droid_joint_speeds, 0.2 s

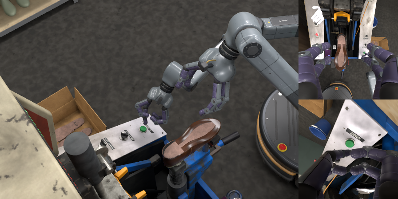R joints 92 -7 -85 50 81 -52 -111, 844 280 609, 45 52 -73, -89 27 -36, 0, tips 0 0 176, 22 14 130, -22 14 130, -22 -14 130. L joints 155 38 -114 46 -90 109 -51, 621 446 1093, 46 33 -82, 69 -72 9, 99, tips 22 60 176, 22 -59 176, -22 -60 176, -22 59 176. Torso joints 138. Camera 583 1131 2130, 15 -53 -83, -99 -15 -8

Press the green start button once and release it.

[-0.10, -0.17, 0.00, -0.28, 0.00, 0.08, -0.14, 1.00, 0.000, 0.000, 0.000, 0.000, 0.000, 0.000, 0.000, 0.000, 0.000, 0.000, 0.000, 0.000, 0.00, 0.00, 0.00, 0.00, 0.00, 0.00, 0.00, 0.34, 0.000, 0.000, 0.000, 0.000, 0.000, 0.000, 0.000, 0.000, 0.000, 0.000, 0.000, 0.000, 0.000]
